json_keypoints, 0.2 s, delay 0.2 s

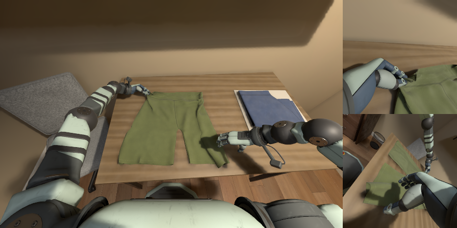R 315 -242 885, 0 0 -100, 30 95 0, 71, tips 13 -2 105, 17 81 105, 3 81 105, -11 81 103. L 689 144 826, -16 -87 -47, -94 0 33, 0, tips 9 -33 105, 18 -40 105, 3 -43 107, -11 -38 102. Base. Head 0 55. Camera 126 -1 1401, 57 0 -82, 0 -100 0
{"right": {"points": [314.5, -242.8, 1004.8, 300.9, -285.5, 884.6, 328.4, -199.2, 885.0], "thumb": [13.0, -2.4, 104.8], "index": [17.3, 80.7, 105.4], "middle": [3.1, 80.9, 105.5], "ring": [-10.7, 80.8, 102.6]}, "left": {"points": [708.2, 248.2, 882.5, 679.3, 144.1, 829.2, 698.2, 144.2, 822.5], "thumb": [9.1, -32.7, 104.7], "index": [18.2, -40.3, 104.9], "middle": [3.1, -43.5, 107.0], "ring": [-10.5, -37.8, 101.8]}, "base": [0.0, 0.0, 0.000], "head": [0.002, 0.960]}

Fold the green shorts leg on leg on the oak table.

{"right": {"points": [276.8, -236.5, 985.6, 267.9, -280.2, 865.3, 284.1, -191.1, 865.9], "thumb": [13.1, -2.4, 104.8], "index": [17.2, 80.9, 105.4], "middle": [3.2, 80.4, 105.4], "ring": [-10.7, 81.0, 102.6]}, "left": {"points": [708.2, 247.9, 882.2, 679.2, 143.8, 829.0, 698.0, 143.9, 822.3], "thumb": [17.4, -65.6, 86.9], "index": [15.2, -20.5, 94.6], "middle": [4.4, -30.5, 99.5], "ring": [-10.4, -38.7, 102.5]}, "base": [-0.1, 0.0, 0.000]}
